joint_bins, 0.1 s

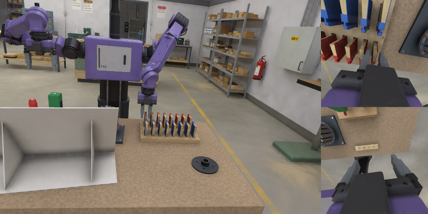R joints 147 80 58 125 -20 -132 94, 370 -318 289, 0 0 -100, 0 -100 0, 94. L joints 140 18 23 120 -38 -44 57, 421 171 81, -1 0 -100, -8 -100 0, 27. Torso joints 782. Base. Camera 1401 20 515, -91 21 -36, 18 98 10

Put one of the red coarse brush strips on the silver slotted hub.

128 128 128 128 128 128 128 255 128 128 128 128 128 128 128 73 128 128 128 128
